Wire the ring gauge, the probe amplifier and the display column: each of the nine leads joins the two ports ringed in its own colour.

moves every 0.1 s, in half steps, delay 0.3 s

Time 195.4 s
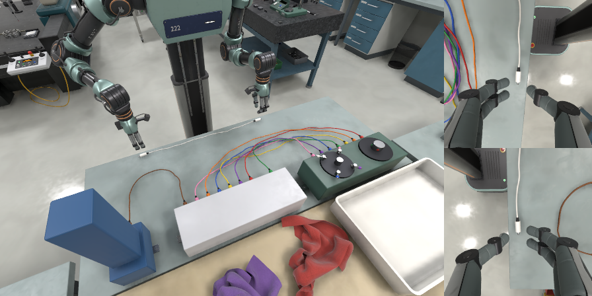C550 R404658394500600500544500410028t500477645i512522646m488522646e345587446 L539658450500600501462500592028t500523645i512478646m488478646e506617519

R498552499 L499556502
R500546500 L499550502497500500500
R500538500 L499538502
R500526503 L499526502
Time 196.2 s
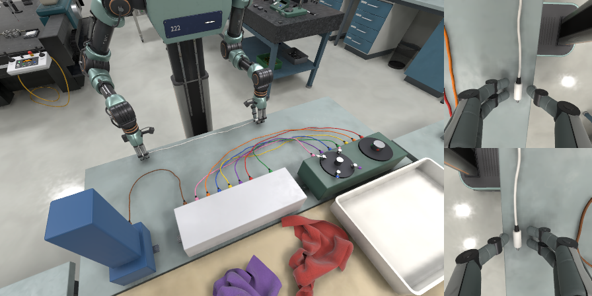C550 R403675394500600500544500410028t500477645i512522646m488522646e358601457 L539675450500600499462500592028t500523645i512478646m488478646e506616523

Rt500503500i500496500m500497500 Lt500497500i500504500m500503500
Rt500504500m500496500 Lt500496500m500504500
Ri500496500 Li500505500m500504500
Rt500504500i500496500m500496500 Lt500496500i500505500m500504500
Rt500504500i500496500m500496500 Lt500496500i500504500m500504500
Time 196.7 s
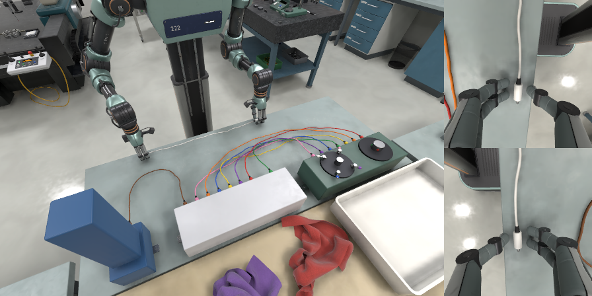C550 R403676394500600500544500410026t500478645i512521646m488520646e358602457 L539676450500600500462500592026t500522645i512480646m488479646e506616522

Rt500504500i500496500m500496500 Lt500496500i500505500m500504500
Rt500505500i500496500m500496500 Lt500496500i500505500m500504500
Ri500496500m500496500 Lt500496500i500505500m500504500
Rt500505500i500496500m500496500 Lt500495500i500505500m500504500
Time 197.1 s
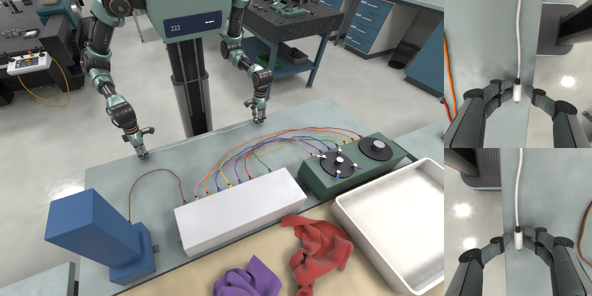C550 R403676394500600500544500410018t500481645i512516646m488516646e358602457 L538676450500600500462500592017t500519645i512485646m488484646e506616522

Rt500505500i500496500m500496500 Li500505500m500504500
Rt500501500i500495500m500501500 Lt500500499i500499500m500505500
Rt500506497i500496498m500496498 Lt500489495i500508496m500507497
Rt500517492i500488495m500488495 Lt500478490i500516492m500514493
